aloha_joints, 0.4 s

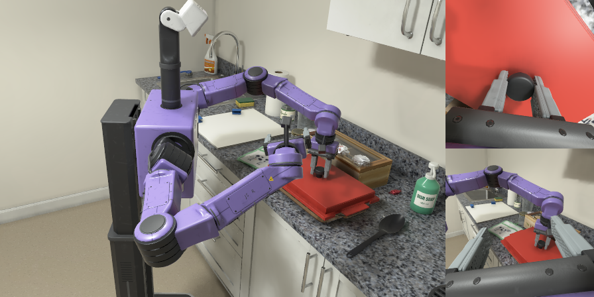R joints 145 97 51 129 150 57 -97, 397 -174 342, 18 98 -7, 95 -16 29, 94. L joints 107 16 68 73 82 95 -96, 572 52 102, 0 0 -100, -87 50 0, 38. Torso joints 779. Base. Camera 189 -1221 823, 2 89 -45, 100 -1 3
[1.876, 0.272, 1.195, 1.274, 1.439, 1.661, -1.677, 0.41, 2.534, 1.692, 0.885, 2.245, 2.619, 0.990, -1.687, 1.00, 0.779, 0.000, 0.000, 0.000]

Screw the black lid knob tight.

[1.886, 0.264, 1.177, 1.266, 1.466, 1.659, -2.400, 0.30, 2.535, 1.693, 0.885, 2.246, 2.618, 0.990, -1.686, 1.00, 0.779, 0.000, 0.000, 0.000]
